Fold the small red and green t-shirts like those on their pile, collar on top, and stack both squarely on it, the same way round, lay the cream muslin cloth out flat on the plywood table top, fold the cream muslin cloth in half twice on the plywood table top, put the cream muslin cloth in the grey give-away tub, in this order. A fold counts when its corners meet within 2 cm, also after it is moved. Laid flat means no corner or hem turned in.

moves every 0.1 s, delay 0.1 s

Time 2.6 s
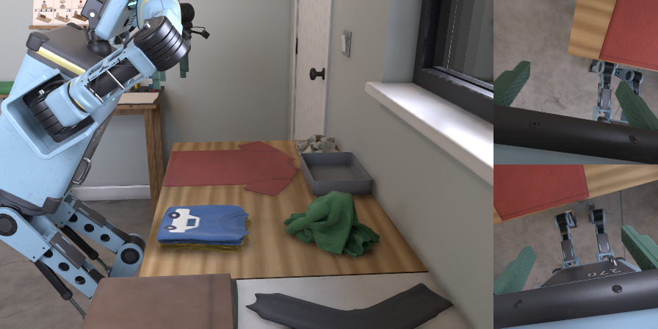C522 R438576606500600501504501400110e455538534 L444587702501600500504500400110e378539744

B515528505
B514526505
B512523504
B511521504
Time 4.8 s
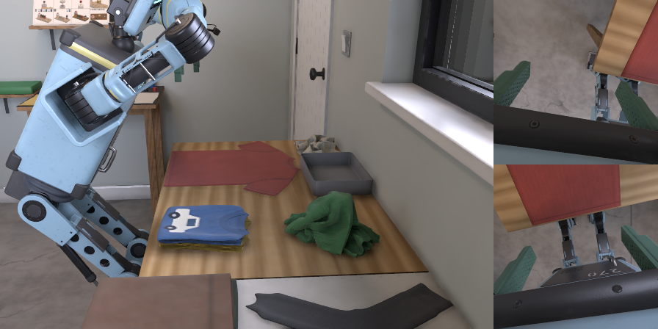C522 R448576629500600501507501400110e465538555 L451588726502600498509498400110e383542765

L503504510495495498500e494514506
L504506512493494498500e494519508
L505508513493494498500e494521509
L506510513492493498500e495523509
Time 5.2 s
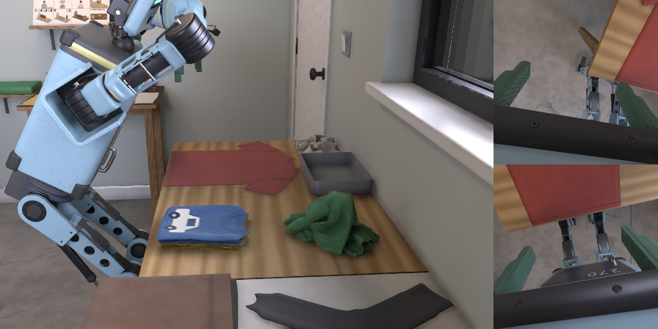C522 R447576629500600501507501400110e465538555 L453590730505599490517489402110e380549768

L507512512491493498500e496526509
L508515511491493498500
L510517510491494499500
L513519507490495500500e506532508
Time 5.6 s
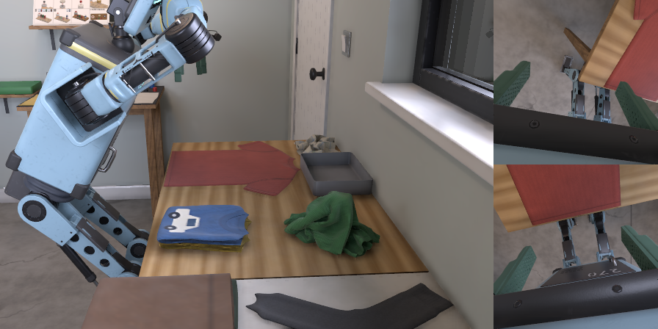C522 R447576629500600501507501400110e465538555 L456595735510597477527476407110e380561772

L515521504490495500500e510534507
L517523500490496500500e513536506
L519524496491498500500e517532504
L522524490492500501500e523532502
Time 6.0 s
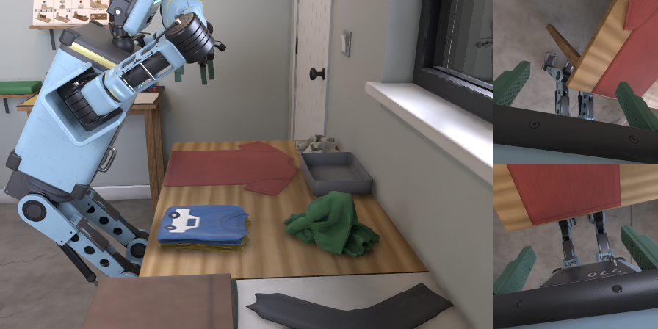C522 R447576629500600501507501400110e465538555 L463605737511592463532462413110e385576774

L524525486492500502500e528530500
L526523481493501502500e531526497
L526522477495503502500e533523495
L527520474497504502500e538517492
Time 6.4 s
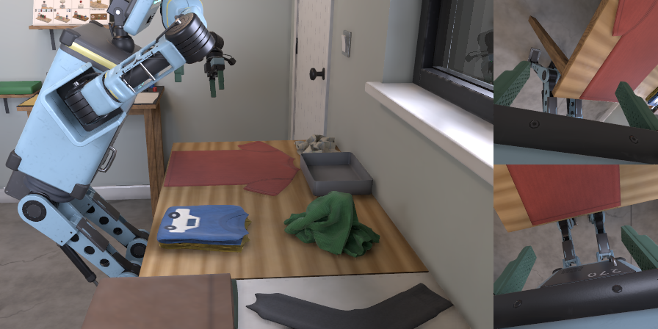C522 R447576629500600501507501400110e465538555 L473615730508588453533453418110e399588773

L527518471499505502500e540511490
L527515469501506502500e541506488
L526514468503506502500e541503486
L524511468504506502500e539498485
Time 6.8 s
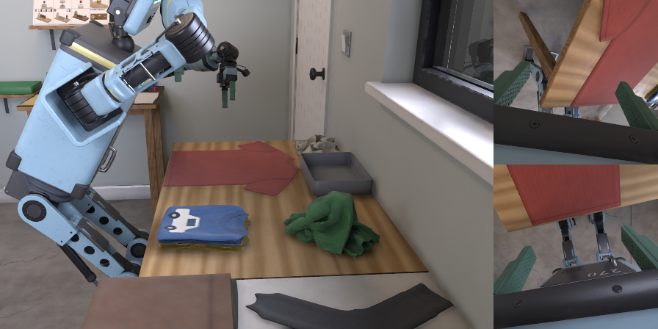C522 R447576629500600501507501400110e465538555 L485623717501588452527454416110e416592768

L523509470506507501500e539492483
L521507472508507500500e536489482
L520505475509506500500e532488482
L518503478510505499500e531483481
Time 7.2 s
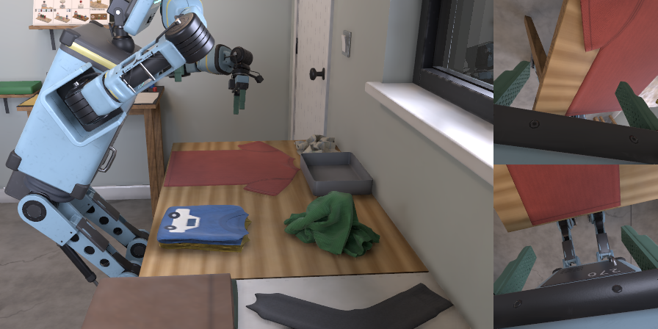C522 R447576629500600501507501400110e465538555 L494627704495592461519463409110e432588760

L517502481511505499500e526482482
L516500485511504498500e523481482
L515499488511504498500e521481482
L514497491510503498500e518480483
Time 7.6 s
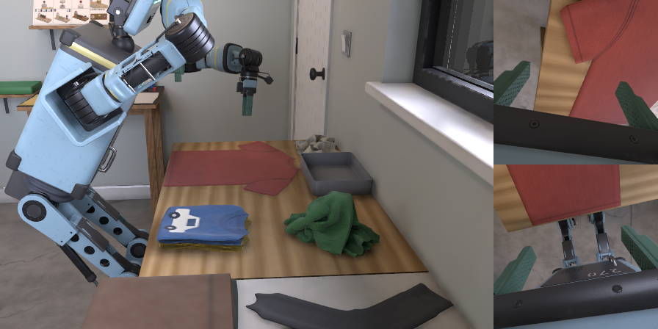C522 R447576629500600501507501400110e465538555 L502627696495597477512478403110e443579751

L512497494510503498500e515481484
L511495496509502497500e512483486
L509497497508502497500e508485489
L508496498507501498500e507486490
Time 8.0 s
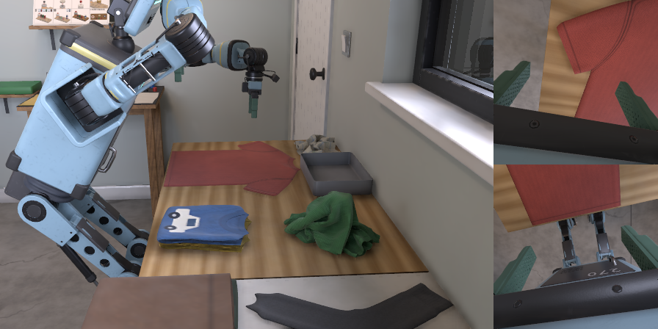C522 R447576629500600501507501400110e465538555 L507626694497600491507492401110e448572745

L507496500506501498500e506489491
L505498500505501499500e504493493
Le502494496
L501500500501500499500
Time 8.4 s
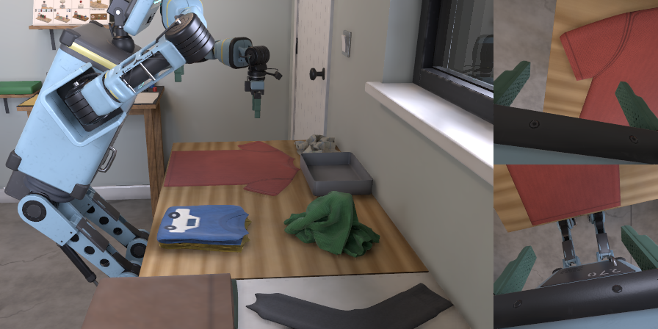C522 R447576629500600501507501400110e465538555 L510625694499600500506500400110e450568742

hold
hold
hold
R503508504500500500494 L500503499500500500496
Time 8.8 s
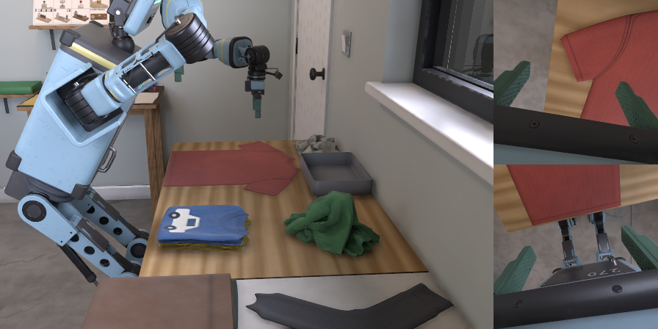C522 R447576629500600501507501400110e465538555 L510625694500600500506500400110e450568742

R507517508500500500487 L500505500500500500492
R508522510 L501507500
R508523511500500500491 L502507500500500501495
R507525512 L501508500
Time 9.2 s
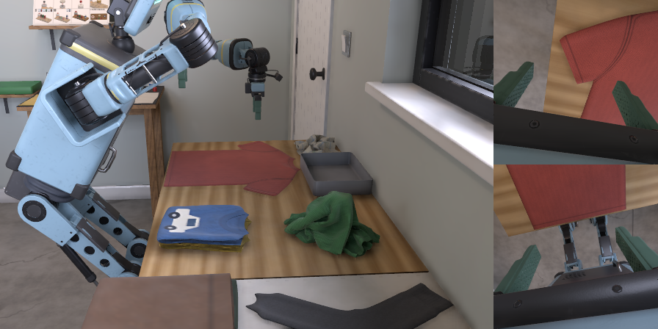C522 R451585633500600500507500400088e468542559 L510627693500600500506500400097e451569742

R507526513500500500491e506510511 L501508500500500500494
R506528515e506511512 L501509500
R505529515500500500490e506512513 L501510500500500500494
R504531516 L501511500
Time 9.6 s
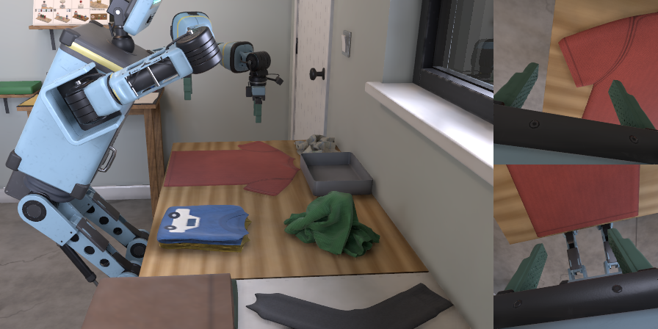C522 R453597639500600500507500400069e471548564 L510631693500600500506500400085e451571742

R503531517501501500489 L502509500500500500493
R502532517 L501510500
R502531517500500500491 L501510500500499500494
R501531518 L502511500
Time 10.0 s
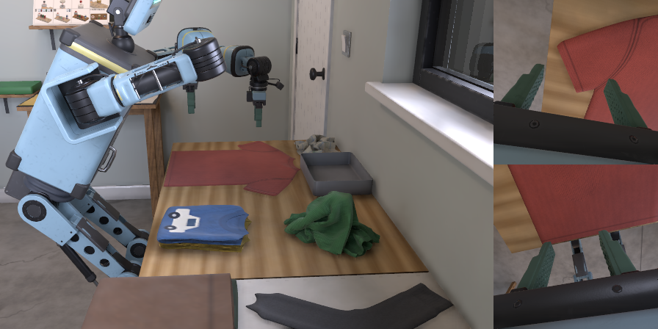C522 R455611646500600500506500400049e473555572 L511636693499600500506500400072e452573741

R500532518500500500496 L502511500500500499493
R497532519e501514520 L502511500
R494531520501500500497e499513523 L501511500499500500494
R490530520 L501510500
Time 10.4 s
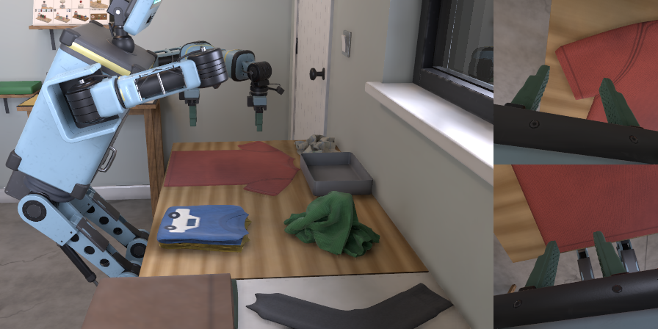C522 R454625654500600500506500400042e474561581 L512640693500600500506500400059e452575741

R487529520500500500497 L501510500500500500494
R485527519 L501510499
R484526517500500499497 L501510500500500500495
R484524514 L502509500
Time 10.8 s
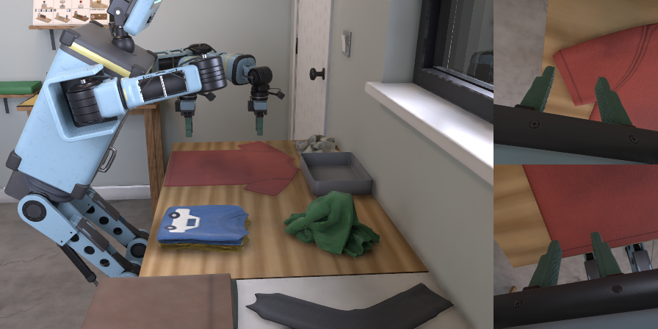C522 R447637663500600500506500400036e472568591 L512645693500600500506500400048e452577741

R485521511 L502508500
R491512506e499518508
R497504502e503523498
Re503526496
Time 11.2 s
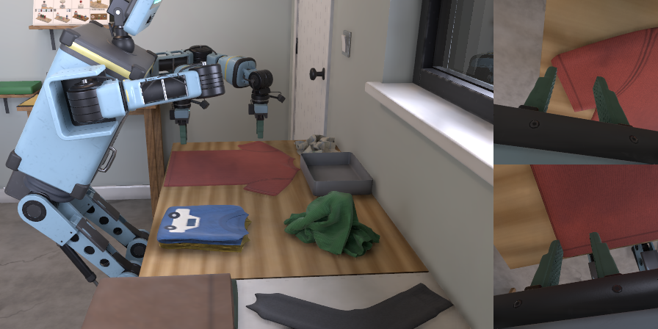C522 R443643666500600500506500400036e472575595 L513647693500600500506500400048e453578740

Re502527497
R500501501e501527497 L499501500500500500496
R494507503e498521503 L500503500
R487513505 L501505500500500500496
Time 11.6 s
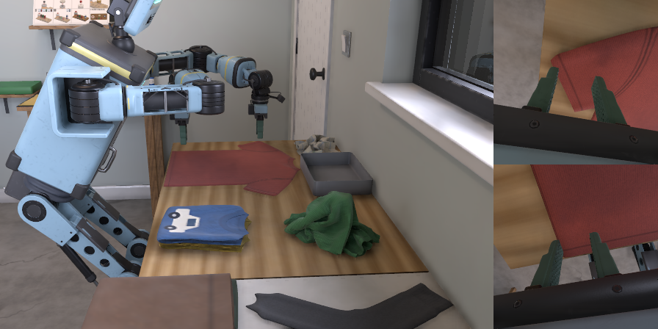C522 R442644666500600500506500400036e472586595 L513647693500600500506500400044e453579740

R483516506500500500500 L501507500
R484514505 L501506500
R490508502
R496503501 L500501500
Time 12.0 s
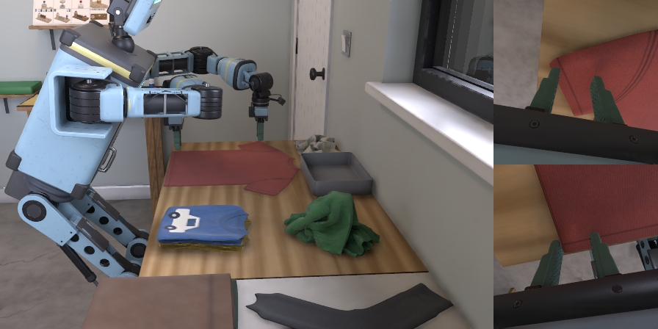C522 R436649668500600500506500400036e470589599 L513650693500600500506500400040e453580740

hold
hold
L500501500
R500503499 L500504500
R499507498 L499508500
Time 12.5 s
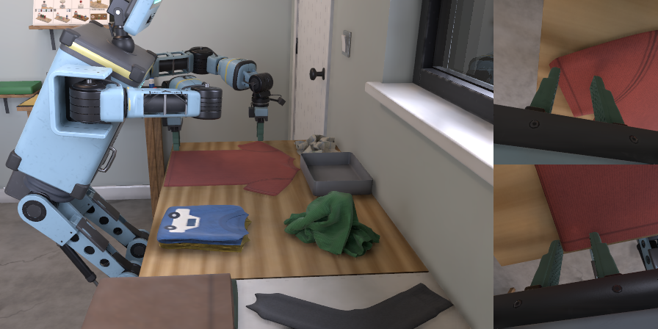C522 R436650668500600500506500400036e470590599 L513650693500600500506500400040e453580740

R499509497 L499510500
R499509498 L499509500
R499507499 L499507500
R500504499 L500505500
